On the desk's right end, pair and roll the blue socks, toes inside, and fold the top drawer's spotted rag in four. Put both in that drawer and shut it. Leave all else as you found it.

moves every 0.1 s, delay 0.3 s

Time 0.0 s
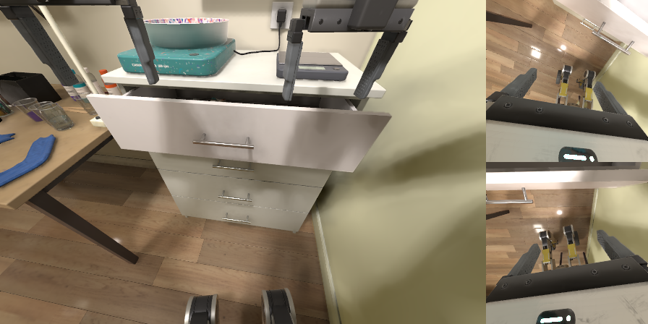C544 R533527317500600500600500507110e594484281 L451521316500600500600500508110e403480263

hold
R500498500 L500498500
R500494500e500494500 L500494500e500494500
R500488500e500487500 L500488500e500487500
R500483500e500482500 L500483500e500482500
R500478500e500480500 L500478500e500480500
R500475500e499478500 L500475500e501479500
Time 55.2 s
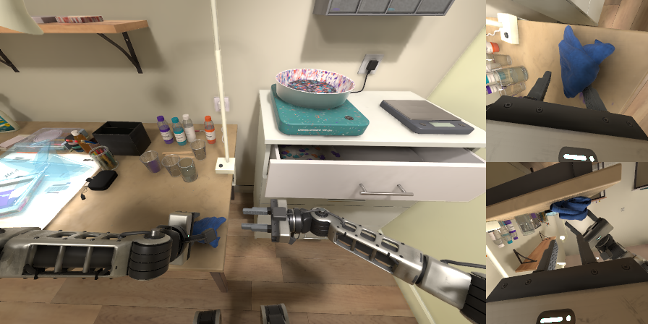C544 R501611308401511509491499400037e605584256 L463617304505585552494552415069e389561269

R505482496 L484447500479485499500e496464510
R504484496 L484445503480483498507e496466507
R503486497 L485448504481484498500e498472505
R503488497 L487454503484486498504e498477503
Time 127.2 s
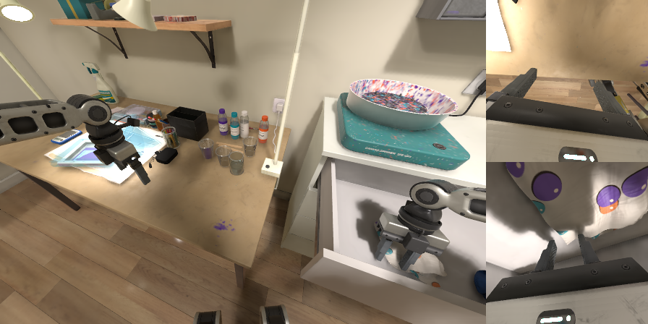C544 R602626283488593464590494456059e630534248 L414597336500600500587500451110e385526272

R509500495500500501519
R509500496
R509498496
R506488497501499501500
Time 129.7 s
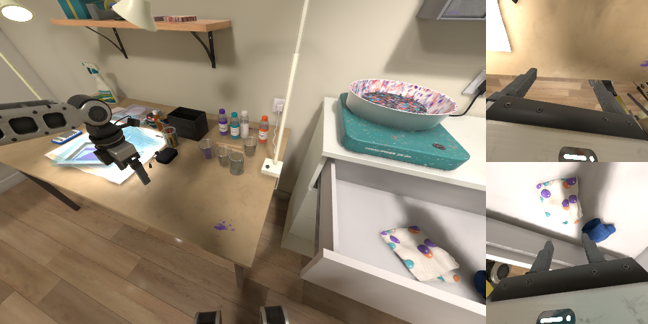C544 R633579276501600499594500534043e623530205 L414598336500600500587500451110e385526272

R533499447505479495493
R533501446505479495500
R532501448504479495492e476514477
R529501455503482495500e486542493
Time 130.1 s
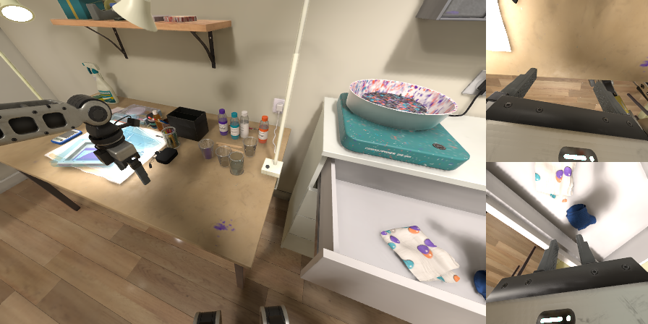C544 R649574254505600508576492564028e612533188 L414598336500600500587500451110e385526272

R524501461503485496500e495557508
R522502463503486497493e499546513
R525505459504484496500e500533513
R527510456505483494500e500524511
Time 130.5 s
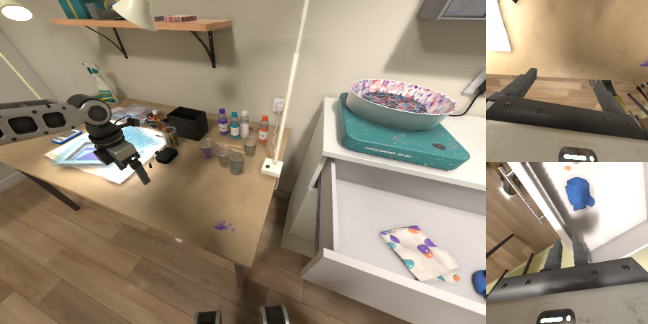C544 R663575231508598517553482582013e605548184 L414598336500600500587500451110e385526272

R520523468507487494500e499535520
R511534484509493494500e498549534
R506540497510497495500e497550542
R504541505511499495500e497543545
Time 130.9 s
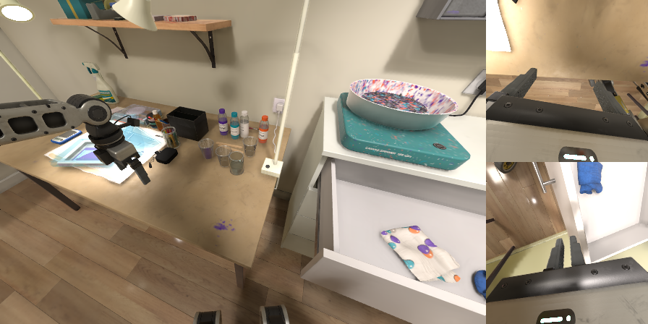C544 R672580216510596527535471589013e604562190 L414597336500600500587500451110e385526273

R506532513509500496500e498529537
R508516521506500497500e500513520
R511504529505500497500e501503506
R514500537507500497500e501499499
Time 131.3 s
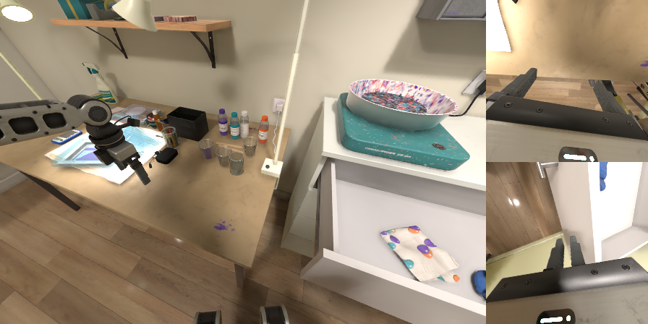C544 R674598219515589543530454584013e603581207 L414598336500600500587500451110e385526272

R516500544509500497500e503498502
R519500550509500497500e506498506
R519499550510500496500e507499511
R518499548510500496500e507498510
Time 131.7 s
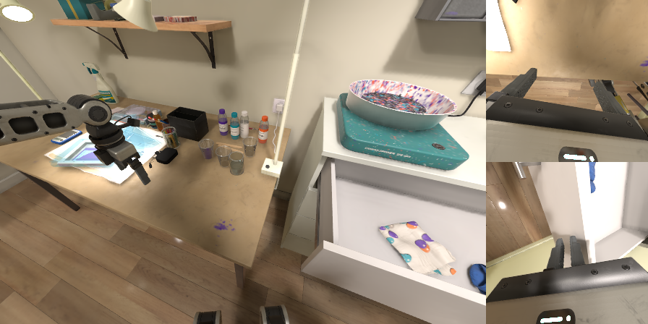C544 R680598235519583552528445578013e603581209 L414598336500600500587500451110e385527273

R518499548510500496500e508498512
R518498548510500496500e510496510
R518498549510500496500e511492506
R517498548509500496500e512488504
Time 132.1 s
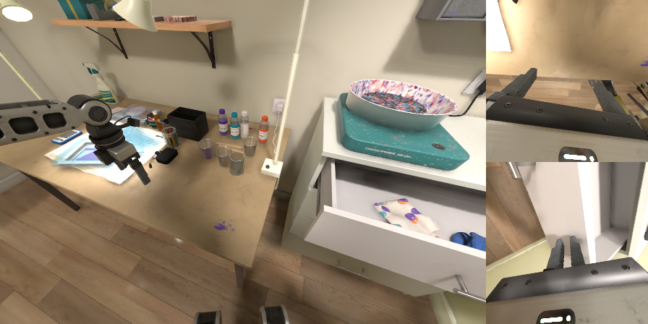C544 R688599257523574564525432569013e606580214 L414598336500600500587500451110e385526273

R517498547509500496500e514487506
R517498547510500496500e515487510
R517498546510500497500e516486514
R516498544509500497500e515486519
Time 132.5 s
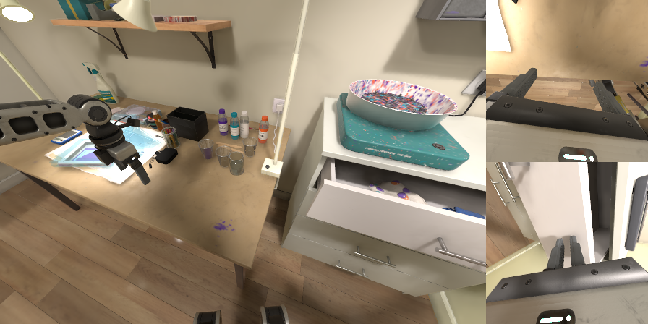C544 R696598278526563573521422559013e612576217 L414598336500600500587500451110e385526273

R513498537507500497500e513487519
R510499528505500498500e510489515
R507501519503500499500e507492512
R505501513501500499500
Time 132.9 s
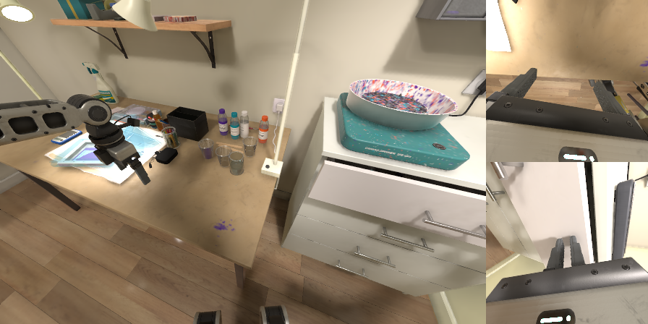C544 R701598294528553580518415550013e618570224 L414598336500600500587500451110e385526272

R503500508501500499500
R501501503
hold
hold
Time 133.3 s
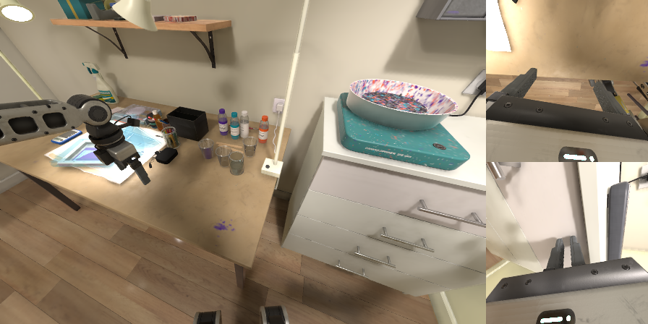C544 R704598300529550582517413547013e621567229 L414597336500600500587500451110e385526273

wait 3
R496497495498500501508
R490492487496500501528
R482487475495500502500
R476482466494500503520
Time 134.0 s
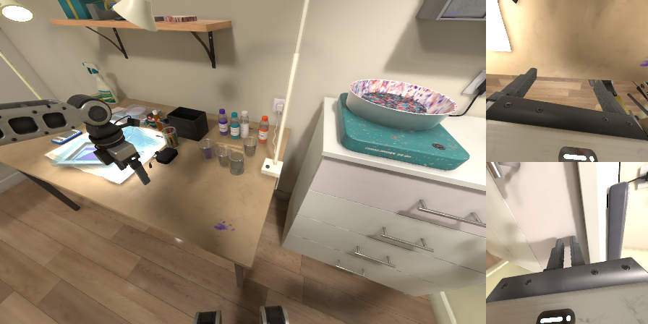C544 R702597299529551581517414548036e620567227 L414598336500600500587500451110e385526272

R475480463493500503500
R475480465493500503509
R480485472494500502500
R486490480496500501500
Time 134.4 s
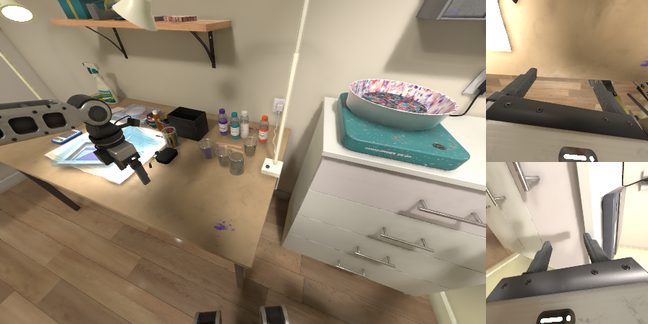C544 R694590287528559576520419555061e616567210 L414597336500600500587500451110e385526273

R493495490498499501500
hold
hold
hold
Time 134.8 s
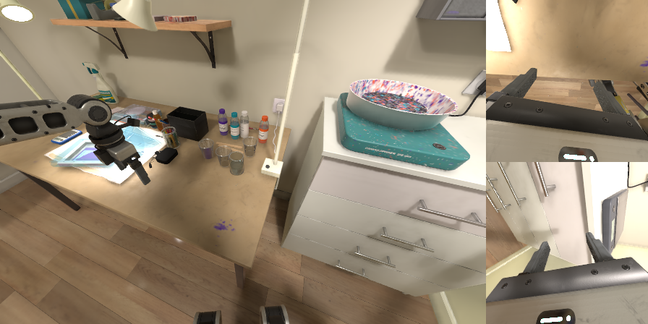C544 R687585277526564572522423560070e612564201 L414598336500600500587500451110e385526273

hold
hold
hold
hold
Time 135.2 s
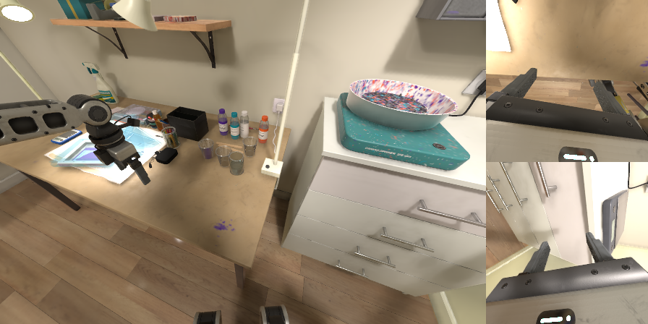C544 R687585277526564572522423560070e612564202 L414598336500600500587500451110e385526272

hold
hold
hold
hold
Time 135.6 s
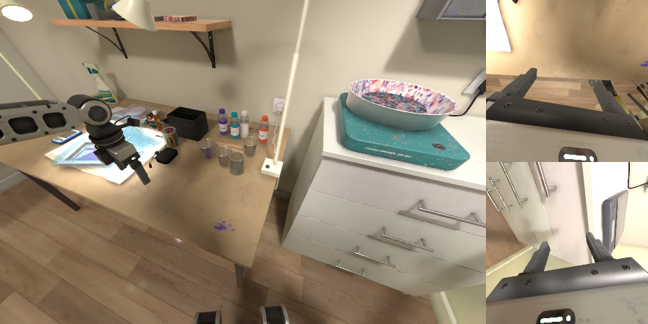C544 R687585277526564572522423560070e612564202 L414598336500600500587500451110e385526272

done
